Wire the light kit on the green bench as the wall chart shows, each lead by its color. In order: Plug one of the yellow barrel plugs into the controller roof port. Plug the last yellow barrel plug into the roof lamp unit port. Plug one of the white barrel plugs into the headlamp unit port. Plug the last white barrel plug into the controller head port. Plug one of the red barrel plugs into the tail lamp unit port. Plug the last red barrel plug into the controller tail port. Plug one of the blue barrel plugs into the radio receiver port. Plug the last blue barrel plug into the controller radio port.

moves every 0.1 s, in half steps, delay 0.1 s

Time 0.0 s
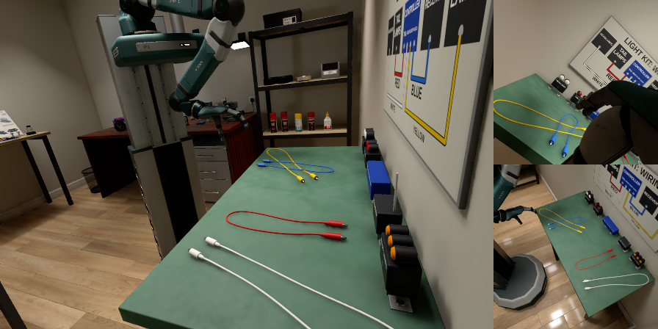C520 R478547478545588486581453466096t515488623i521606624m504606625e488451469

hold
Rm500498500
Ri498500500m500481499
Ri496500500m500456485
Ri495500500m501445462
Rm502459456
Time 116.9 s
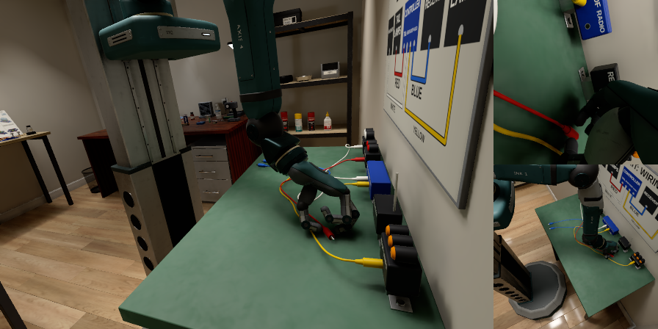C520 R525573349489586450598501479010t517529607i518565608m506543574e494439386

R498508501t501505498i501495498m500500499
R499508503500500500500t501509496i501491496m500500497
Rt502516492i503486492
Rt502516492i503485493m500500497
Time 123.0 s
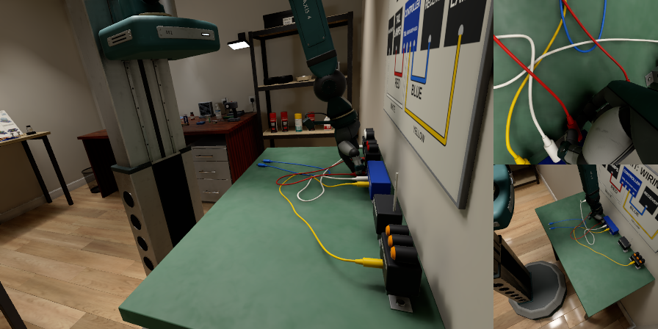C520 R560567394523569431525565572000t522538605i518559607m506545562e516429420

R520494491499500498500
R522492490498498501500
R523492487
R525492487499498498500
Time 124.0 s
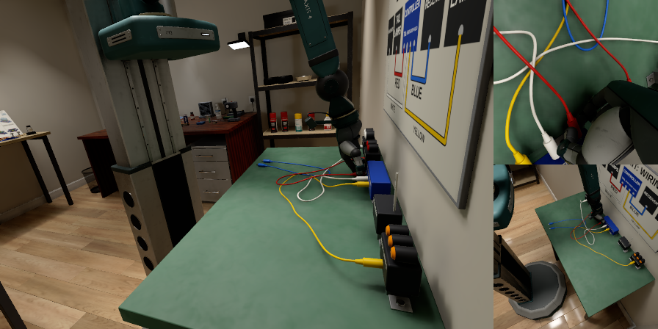C520 R561567394524569431522565572000t523539605i518559607m506545562e516429420

R502500499t500498500i500502500
Rt500496502i499504500
Rt499494502i499505500m500499503
Rt496492502i499505500m500499506
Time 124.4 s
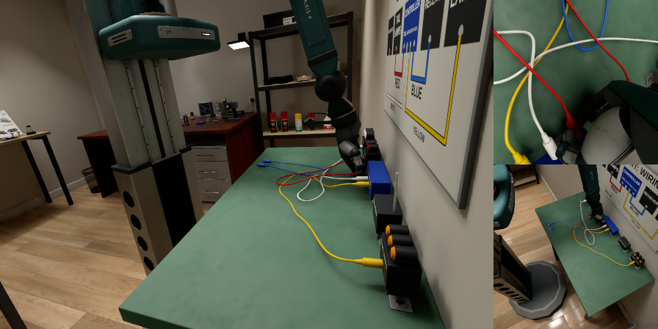C520 R561567394524568431523565572002t523536605i518561607m506545562e516429420

Rt495494501i500503500m500500507
R496498501t496497499m500500506
R495498504500502500500m500500505
R491498505502504499500m500499504
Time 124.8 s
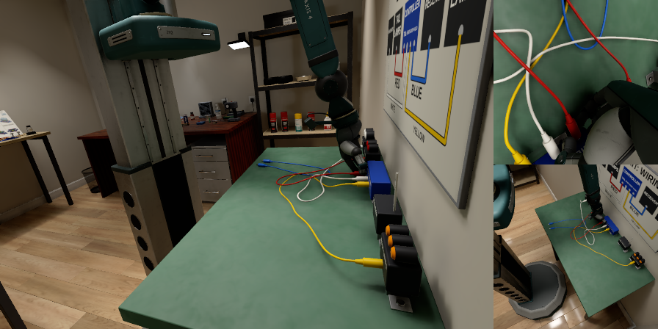C520 R561567394524568431523565572011t519529607i518565607m506544570e516429420

R489500506502506499500t499503500i500496500m500499503
R491502503t500504499i500496499
R494504500502504499500t500503500i500497500m500500501
Rt501504498i501496498m500500499
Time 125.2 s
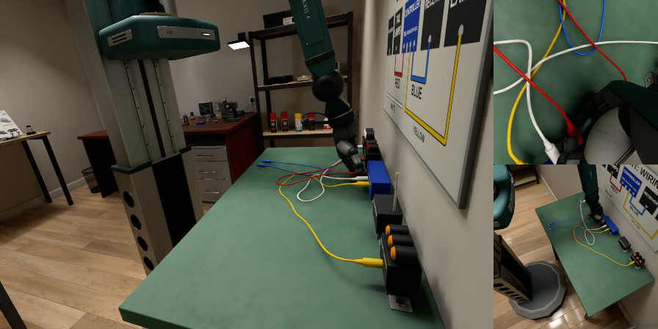C520 R559567395522569431526564572007t518531606i518563607m506543574e516428420

Rt500500501i500499501m500500501
Rt500502499i501497499m500500499
Rt500507497i501492497m500500497
Rt502516492i503485491
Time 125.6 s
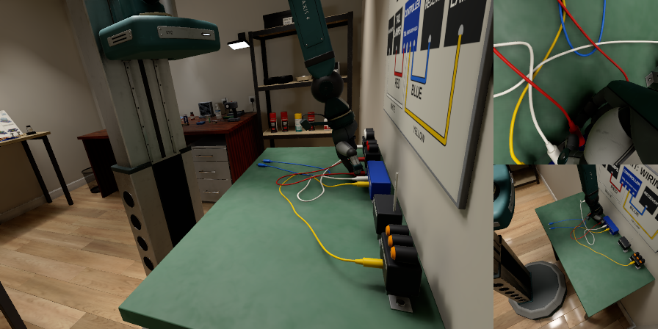C520 R559567395521569431527564572004t518533606i518561607m506543574e516428420

Rt502517491i503484491m500500497
Rt502518491i503484491m500500497
Rt502518490m500500497
Ri503483490m500500497
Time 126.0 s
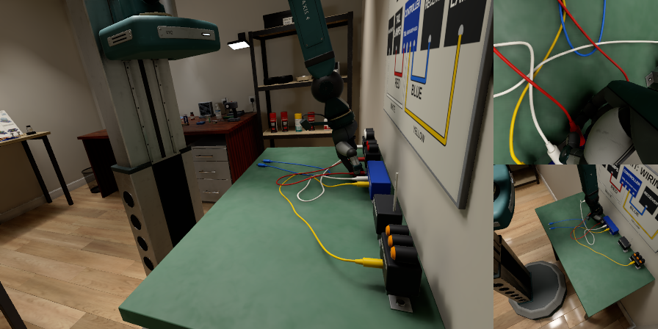C520 R559567395521569431527564572000t518536605i519557606m506543569e516428420

Rm500500497
Rm500500497
hold
R506498498501498504500m500501498
